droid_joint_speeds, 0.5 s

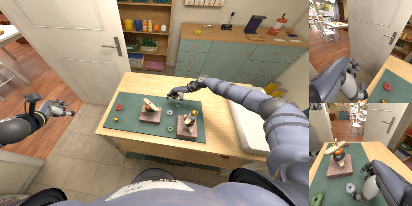R joints 61 45 -81 74 118 -49 -27, 549 -165 107, -36 34 -87, 71 71 -1, 43, tips 15 7 125, 15 86 126, 6 43 74, -10 40 66, -21 39 60. L joints 12 103 -42 135 12 -40 147, 454 361 249, 46 -45 -76, -71 -71 0, 24, tips 16 -20 106, 17 -74 108, 6 -43 74, -10 -40 66, -21 -39 60. Torso joints 831. Base. Head -5 53. Camera 124 -7 684, 60 -5 -80, -9 -100 0

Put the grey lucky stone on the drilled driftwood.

[-0.09, -0.15, 0.07, -0.29, 0.10, -0.22, -0.39, 0.56, 0.000, 0.000, 0.000, 0.000, 0.000, 0.000, 0.000, 0.000, 0.000, 0.000, 0.000, 0.000, 0.000, 0.000, 0.000, 0.00, 0.00, 0.01, 0.00, 0.01, -0.01, -0.01, 0.75, 0.000, 0.000, 0.000, 0.000, 0.000, 0.000, 0.000, 0.000, 0.000, 0.000, 0.000, 0.000, 0.000, 0.000, 0.000, 0.000, 0.000, 0.000, 0.000, 0.00, 0.00]
